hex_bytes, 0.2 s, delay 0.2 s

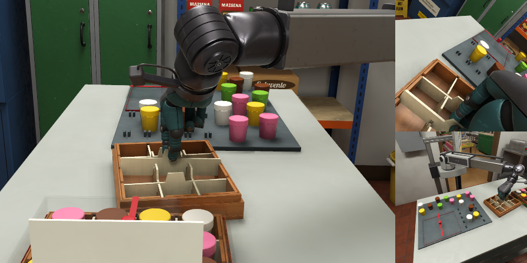R -32 294 745, -4 100 2, -20 -3 98, 0, tips 15 41 122, 23 54 121, 6 54 123, -8 29 64, -17 31 57. Base. Camera 1240, 1 33 94, 100 -3 0

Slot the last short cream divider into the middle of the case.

8017F783A80D7E77FFFED800800800800800800800800800800800800800800800800800800
